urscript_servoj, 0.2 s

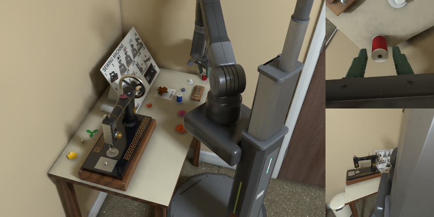R joints 28 63 102 -60 14 117, 454 -295 45, 1 -24 -97, 100 5 0, 44. Torso joints 531. Base. Camera -649 907 1231, 58 -47 -67, -63 -77 0
servoj([0.4816, 1.1042, 1.7860, -1.0390, 0.2421, 2.0496])
rq_move(154)
set_torso([0.531])
set_base([0.000, 0.000, 0.0000])

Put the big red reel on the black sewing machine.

servoj([0.4910, 1.1212, 1.7880, -1.1176, 0.2290, 2.1207])
set_base([0.000, 0.000, 0.0002])
